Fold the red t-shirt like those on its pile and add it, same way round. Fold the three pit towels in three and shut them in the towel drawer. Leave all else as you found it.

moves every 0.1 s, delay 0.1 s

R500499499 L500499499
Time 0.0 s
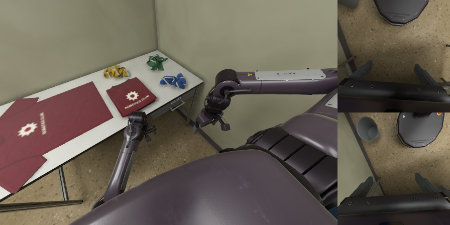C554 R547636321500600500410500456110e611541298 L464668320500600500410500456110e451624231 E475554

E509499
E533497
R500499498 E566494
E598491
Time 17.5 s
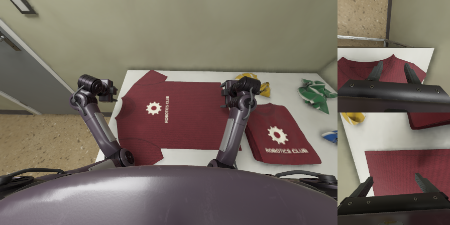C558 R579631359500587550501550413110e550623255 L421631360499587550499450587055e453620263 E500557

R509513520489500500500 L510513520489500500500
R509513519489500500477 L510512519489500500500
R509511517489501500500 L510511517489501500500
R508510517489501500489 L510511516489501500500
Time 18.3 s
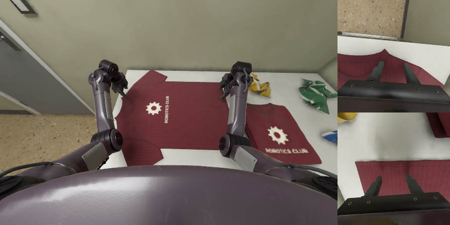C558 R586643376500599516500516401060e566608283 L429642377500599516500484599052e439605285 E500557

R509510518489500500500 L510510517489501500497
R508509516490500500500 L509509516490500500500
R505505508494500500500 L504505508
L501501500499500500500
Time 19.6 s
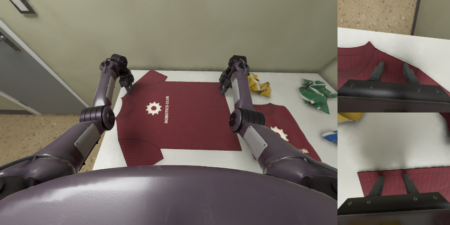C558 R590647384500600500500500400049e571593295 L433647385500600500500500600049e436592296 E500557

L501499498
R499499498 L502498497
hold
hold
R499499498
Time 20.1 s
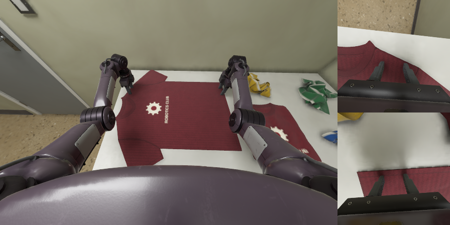C558 R590648384500600500500500400049e570593295 L434647384500600500500500600049e436592296 E500557

hold
R499499497 L500499498
R498500496 L501501496
R498501495500501500500 L501502495
R498502496 L501503496
R498502497 L501503497
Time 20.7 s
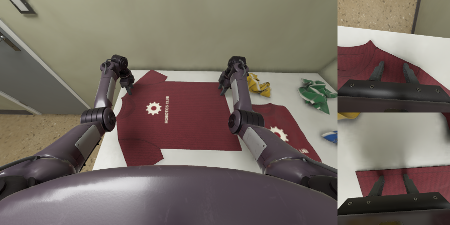C558 R589648383500600500499500400049e570595294 L434648384500600500500500600049e437593295 E500557

R499503497 L501503497
R499505497 L500505497
R500499498 L500499498
hold
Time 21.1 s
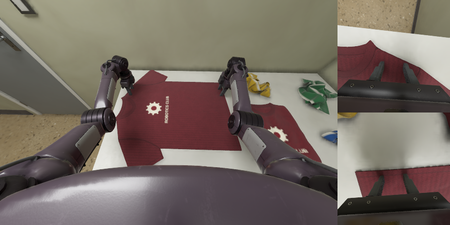C558 R589649383500600500499500400049e570595294 L434649384500600500500500600049e437593296 E500557

hold
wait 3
R499500498 L500500498
L500502497
L500503497
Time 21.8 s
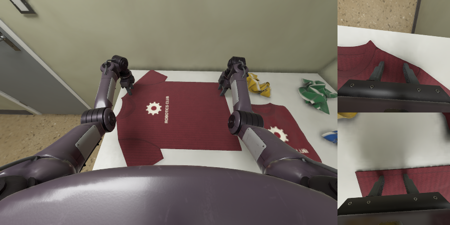C558 R589648383500600500499500400049e570595294 L434649384500600500500500600049e437593295 E500557

R499501498 L500504498
L500505498
hold
L500504498
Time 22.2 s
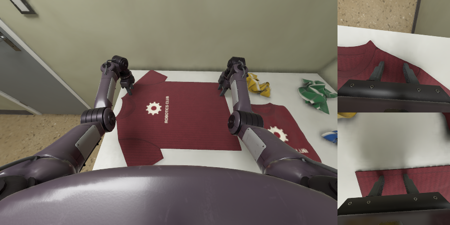C558 R589649383500600500499500400049e570595294 L434649384500600500500500600049e436593296 E500557

R500502499
R500502499500500500494 L500504497500500500494
hold
hold
hold
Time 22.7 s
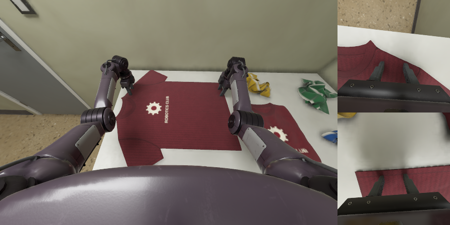C558 R589649383500600500499500400049e570595294 L434649384500600500500500600049e437593296 E500557

R499501499
L501503498
R500501499500500499495 L500503498500500500495
L500504498
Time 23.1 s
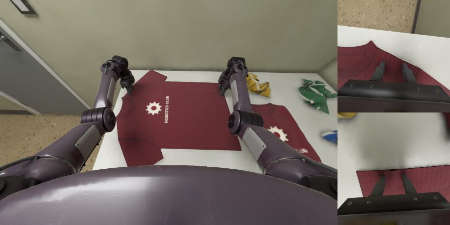C558 R589649383500600500499500400043e570595294 L434649384500600500500500600043e436593296 E500557

R500502498
hold
R499502499500500500495 L500504498500500500495
hold
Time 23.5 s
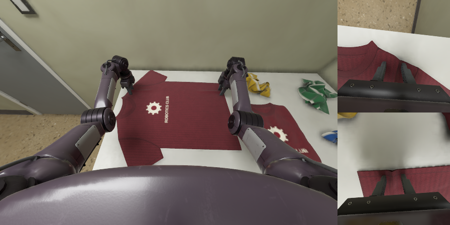C558 R589649383501600500499500400038e570595294 L434649384500600500500500600039e437593296 E500557

R500503499
hold
R500502498500500500495 L500504498500500500494
hold
R499503499
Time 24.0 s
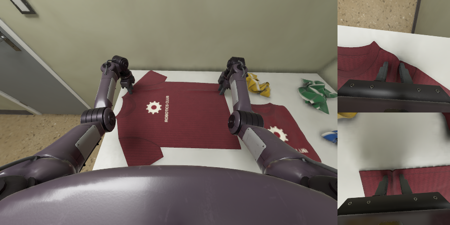C558 R589649383501600500499500400029e570595294 L434649384500600500500500600028e437593296 E500557

hold
R500503499500500500495 L500504498500500500495
hold
R500503498500500500494 L500504498500500500495
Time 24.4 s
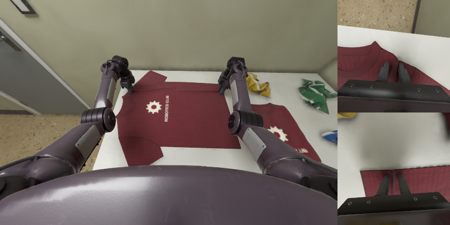C558 R589649384501600500499500400024e570595294 L434649384500600500500500600024e437593296 E500557

hold
R500502499500500500495 L500504498500500500494
hold
R500503499500500500495 L500504498499500500495
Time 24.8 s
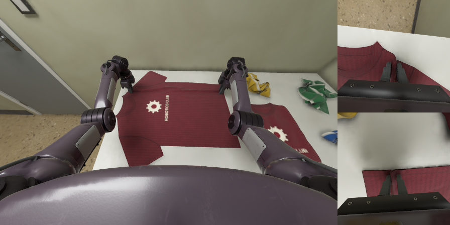C558 R589649383500600500499500400015e570595294 L434649384500600500500500600014e437593296 E500557

hold
R499503499500500500496 L500504498500500500497
hold
R500502498
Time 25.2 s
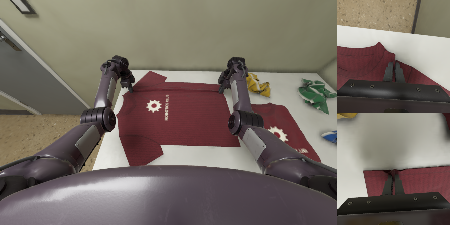C558 R589649384501600500499500400006e570595294 L434649384500600500500500600005e437593296 E500557

hold
L500505498
hold
R499503499
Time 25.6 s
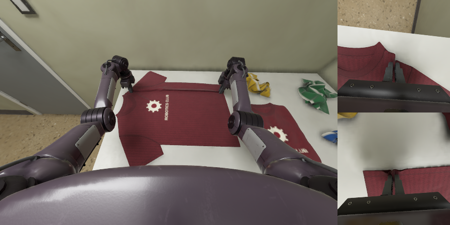C558 R589649383500600500499500400006e570595294 L434649384500600500500500600005e436593296 E500557

hold
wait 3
R500502498
hold
hold
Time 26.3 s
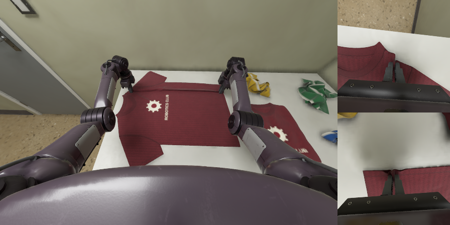C558 R589649383501600500499500400006e570595294 L434649384500600500500500600005e436593296 E500557

hold
hold
hold
R499503499
hold
L500506498
hold
L500505498
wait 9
L500506498
hold
L500505498
R500504499
hold
R499503498
hold
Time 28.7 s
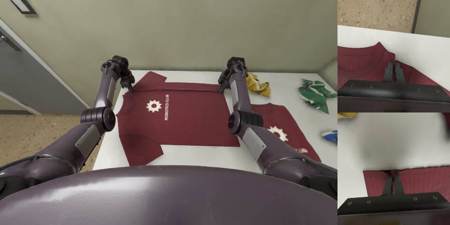C558 R589649384501600500499500400006e570595295 L434649385500600500500500600005e437593296 E500557

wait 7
L500506498
hold
R500503499 L500505498
hold
hold
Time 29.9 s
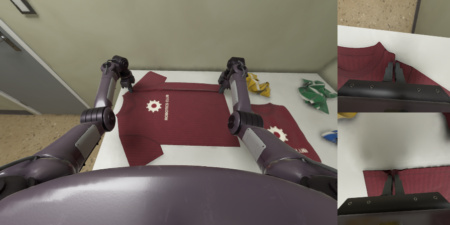C558 R589649384500600501499501400006e570595294 L434649385500600500500500600005e436593296 E500557

hold
R499502499
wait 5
R500503498
hold
hold
R500494499501500500500 L500497498502500500500
R500486500503500500500 L500489499504500500500
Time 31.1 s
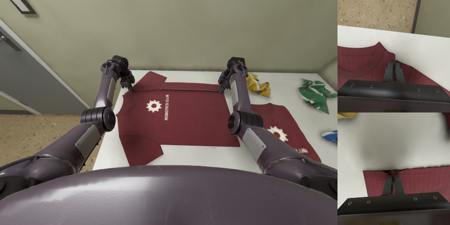C558 R589648383500600501499501400005e570596293 L434648384500600501500499600004e437594295 E500557

R500480501505500500500 L500482499505500500500
R500479499505500500500 L500479498505500500500
R500479499505500501500 L500479499504500500500
R500480500504500501500 L500480500504500499500
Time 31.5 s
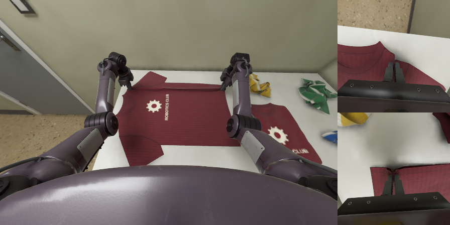C558 R589639383500600508499508400005e569599291 L434640384500600508500492600004e439597293 E500557

R499481502504500500500 L500480501505500499500
R499482501504500500500 L500482500504500500500
R500488499503500500500 L500488499
R500495499
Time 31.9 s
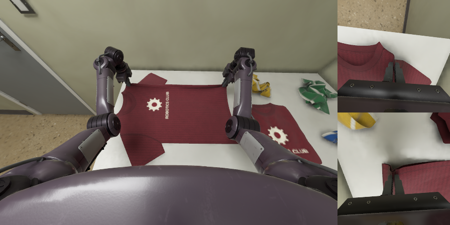C558 R589632384500599514499514401005e568599290 L434633385500599513500487599004e441598292 E500557

hold
hold
hold
hold
R501499499
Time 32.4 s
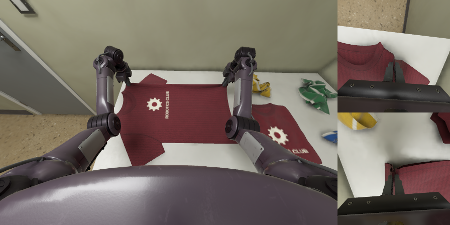C558 R589632384500599514499514401005e568599290 L434633385500599513500487599004e441598292 E500557

R501499499
hold
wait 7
R500497499 L500497499
R500492499e501490503 L500493499e498491501
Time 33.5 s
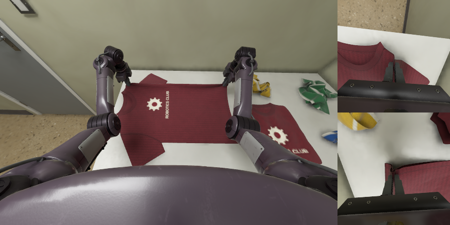C558 R589632384500599514499514401005e568599291 L434633385500599513500487599004e441598292 E500557

R500487498e501485502 L500488498e498486501
R500483498e501481502 L500483498e497481502
R499480498e501478503 L500480498e498478502
R499476499e501475503 L500476499e498476503
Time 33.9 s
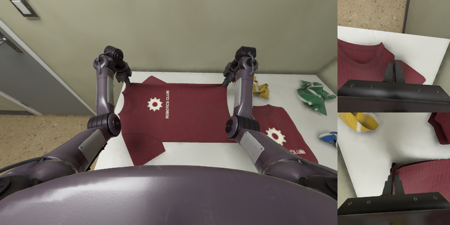C558 R589632384500599514499514401005e569598291 L434633385500599513500487599004e441597292 E500557

R499474499e501475503 L500474498e499475503
R500475499e501475503 L500474498501500500500e498475503
R500477498e501476503 L499477499e497476503
R500479498e501477503 L499479499e497477503
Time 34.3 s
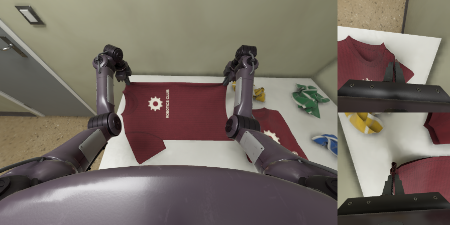C558 R589631384500599514499514401005e569598291 L435631384500599514500486599004e441597292 E500557

R499480499e501478502 L500480498e497478502
R500479499e501477502 L500479498e498477502
R500480498e501477502 L500480498e497477502
R500479498e501476503 L500479499e497476502
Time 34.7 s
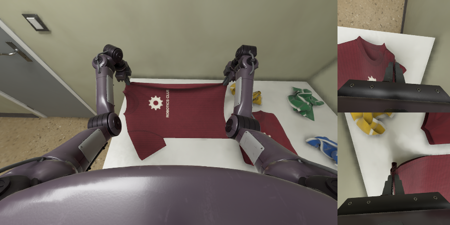C558 R589631384500599514499514401005e569598291 L434631384500599514500486599004e441596292 E500557

R499479498e501476503 L499480498e497476502
R499478499e501476503 L499479498e497476503
R500480499e501477503 L500479498e497477502
R500479499e501476503 L500478499e498477502
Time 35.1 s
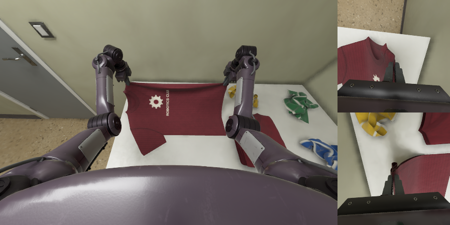C558 R589631384500599514499514401005e568599291 L434632384500599514500486599004e441598292 E500557

R500478498e501476503 L500478499e497476502
R500477498e501476503 L500478498e497476503
R499480498e501477502 L500480498e497477503
R499480498e501477503 L500480498e497477503
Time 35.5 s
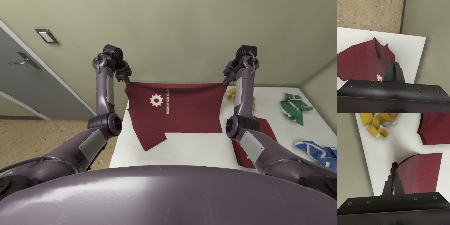C558 R589631384500599514499514401005e568598291 L434631384500599514500486599004e441597292 E500557

R500480499e501477503 L499480498e497477503
R500479499e501477503 L499479498e497477502
R500479498e501476502 L500479498e497477502
R499479498e501476503 L500479498e497476502
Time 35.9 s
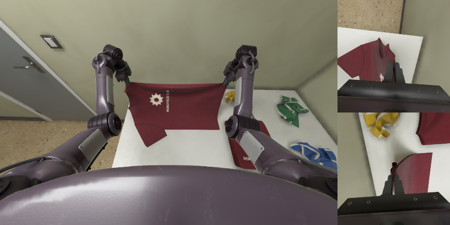C558 R589631384499599514499514401005e568598290 L434632384500599514500486599004e441597292 E500557

R499479498e501476503 L500479498e497476503
R499482498e501477503 L500482498e496477502
R500487498e501479502 L500487499e496479502
R500492498e501486502 L500492498e496486502
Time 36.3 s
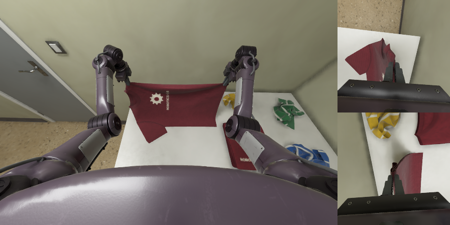C558 R589632384500599514499514401005e568598290 L434633384500599514500486599004e441597291 E500557

L499496498e497493502
hold
hold
hold
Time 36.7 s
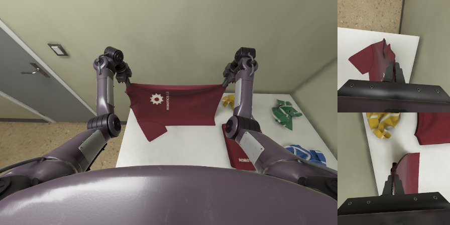C558 R589633384500599513499513401005e568599290 L434634384500599514500486599004e440598291 E500557

hold
hold
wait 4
R499490502504500500500 L500490501504500500500
R499481505508500500500 L500481504507500500500
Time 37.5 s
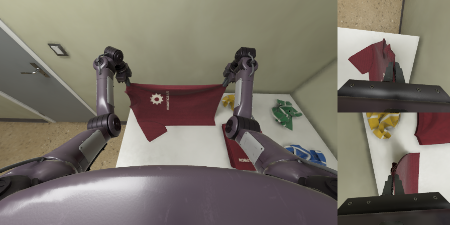C558 R589632384500599514499514401005e568600290 L434633384500599515500485599004e441599291 E500557

R500477505509500499500 L500477505509500500500
R500478505508500499500 L500477505509500500500
R499478505508500500500 L500478506509500500500
R499478506509500500500 L500478507509500500500
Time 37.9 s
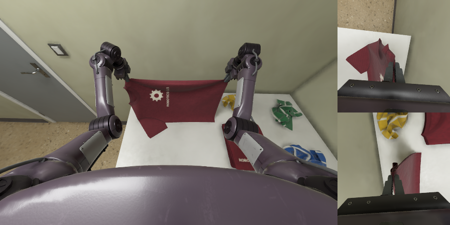C558 R589624387500597525499525403005e567600289 L434625387500597526500474597004e442600290 E500557

R499479506509500500500 L500478506508500500500
R500478506509500500500 L500478505509500500500
R500478505509500500500 L500478505509500500500
R499478505509500500500 L499478505509501500500
